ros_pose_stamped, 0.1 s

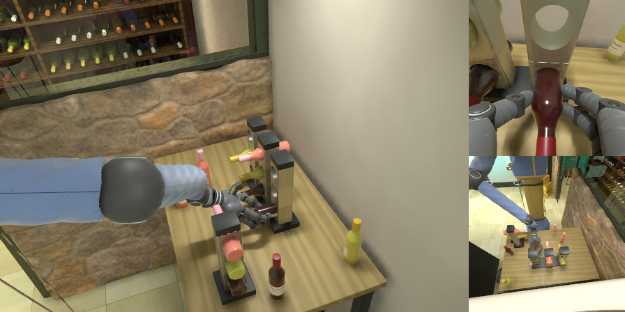R 973 -6 79, 79 -2 -62, -2 -100 0, 40, tips 0 -31 176, 15 30 178, -15 31 177. Base. Camera 688 -831 1010, 20 77 -61, 95 -31 -8
pose: {position: {x: 0.9735, y: -0.0060, z: 0.0785}, orientation: {x: 0.899, y: -0.008, z: 0.437, w: 0.005}}
gripper: {position: 0.0395}
thumb: {thumb_x: 0.0000, thumb_y: -0.0314, thumb_z: 0.1760}
index: {index_x: 0.0152, index_y: 0.0305, index_z: 0.1783}
middle: {middle_x: -0.0152, middle_y: 0.0307, middle_z: 0.1773}
base: {forward: 0.0000, left: 0.0000, turn_left: 0.000}

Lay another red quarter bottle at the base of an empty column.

pose: {position: {x: 0.9868, y: -0.0064, z: 0.0798}, orientation: {x: 0.898, y: -0.008, z: 0.439, w: 0.004}}
gripper: {position: 0.0250}
thumb: {thumb_x: 0.0000, thumb_y: -0.0119, thumb_z: 0.1693}
index: {index_x: 0.0152, index_y: 0.0126, index_z: 0.1725}
middle: {middle_x: -0.0152, middle_y: 0.0161, middle_z: 0.1736}
